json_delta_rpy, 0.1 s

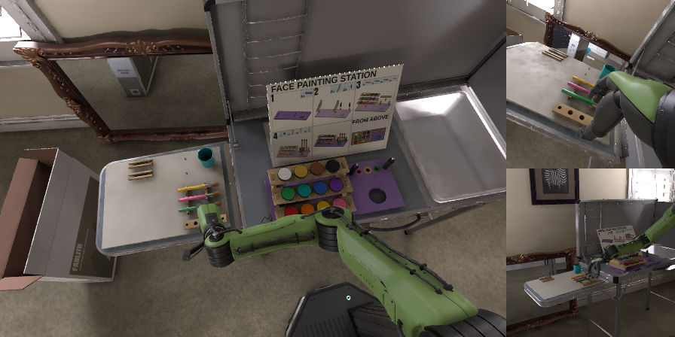R 436 -568 817, 23 -12 -97, -9 -99 11, 64, tips 15 7 124, 23 86 125, 6 86 125, -10 40 66. Base. Camera 317 -322 1691, -9 -40 -91, -96 27 -2

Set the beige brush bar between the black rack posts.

{"arm": {"position": {"x": 0.4, "y": -1.9, "z": -1.2}, "rotation": {"roll": 0.3, "pitch": 1.0, "yaw": -0.5}, "grip": 0.54, "thumb": {"thumb_x": 0.0, "thumb_y": 9.0, "thumb_z": 0.0}, "index": {"index_x": 0.0, "index_y": -9.8, "index_z": 0.0}, "middle": {"middle_x": 0.1, "middle_y": -8.8, "middle_z": 0.0}}}
